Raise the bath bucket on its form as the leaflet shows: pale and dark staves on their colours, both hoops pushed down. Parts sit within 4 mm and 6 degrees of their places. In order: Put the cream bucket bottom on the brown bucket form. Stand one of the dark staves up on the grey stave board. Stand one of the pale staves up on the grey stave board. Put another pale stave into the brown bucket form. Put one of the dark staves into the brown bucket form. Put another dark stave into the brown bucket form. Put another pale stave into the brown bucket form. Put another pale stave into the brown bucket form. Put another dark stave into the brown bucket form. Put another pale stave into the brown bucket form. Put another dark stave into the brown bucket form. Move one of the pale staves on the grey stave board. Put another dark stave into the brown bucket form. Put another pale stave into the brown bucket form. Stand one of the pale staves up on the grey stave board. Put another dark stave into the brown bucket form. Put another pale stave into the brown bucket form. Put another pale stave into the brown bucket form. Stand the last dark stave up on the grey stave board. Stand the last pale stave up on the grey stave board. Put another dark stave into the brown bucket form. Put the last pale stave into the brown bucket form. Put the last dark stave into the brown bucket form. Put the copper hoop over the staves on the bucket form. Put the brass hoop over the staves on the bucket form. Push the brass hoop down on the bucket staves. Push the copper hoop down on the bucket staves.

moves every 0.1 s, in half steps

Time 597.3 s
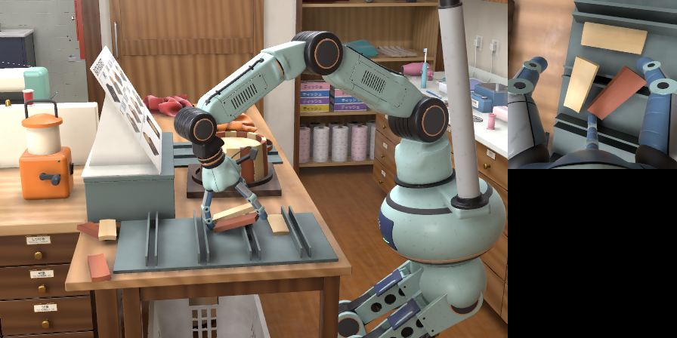C518 R490643628537588529486537408139t500422646i567539647m434538647e535553651

R498498500m495503498
R496492501m496503498
R494480501
R494470501504494501500t500509500i494496500m506496500
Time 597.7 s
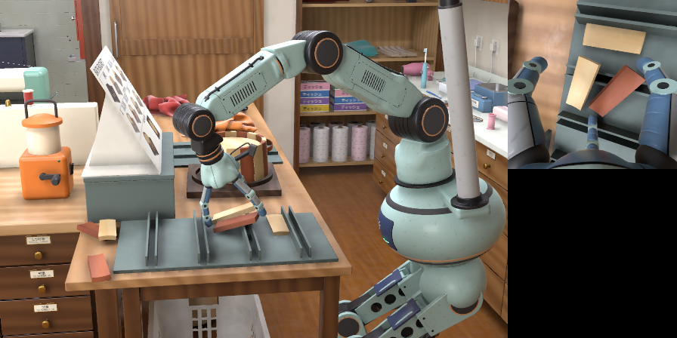C518 R490640628537588530487537408141t500422646i567539647m431541646e536553651

R499470496513478502500t500513500i490494499m511493500
R506476489519460502500t500511500i491494500m511493501
R515484483525446505500t500507500i491494500m511494500
R521488482529438511500t500504500i490494500m511494500
